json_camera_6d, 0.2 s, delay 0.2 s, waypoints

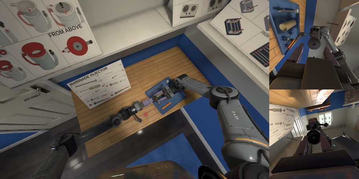R 168 65 729, -89 42 -16, 45 83 -32, 40. L 115 91 720, 90 -41 17, 1 -36 -93, 72. Base. Head -9 69. Camera 873, 0 -36 -93
{"right": {"position": [0.168, 0.065, 0.729], "rotation": [-0.001, 0.359, 0.933, 0.448, 0.834, -0.320], "gripper": 0.040}, "left": {"position": [0.115, 0.091, 0.720], "rotation": [-0.443, -0.837, 0.321, 0.006, -0.361, -0.933], "gripper": 0.072}, "base": [0.000, 0.000, 0.000], "head": [-0.149, 1.202]}

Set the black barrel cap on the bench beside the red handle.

{"right": {"position": [0.168, 0.065, 0.729], "rotation": [0.013, 0.357, 0.934, 0.449, 0.832, -0.325], "gripper": 0.035}, "left": {"position": [0.130, 0.086, 0.721], "rotation": [-0.442, -0.839, 0.317, 0.015, -0.360, -0.933], "gripper": 0.072}, "base": [0.000, 0.000, 0.000], "head": [-0.148, 1.201]}
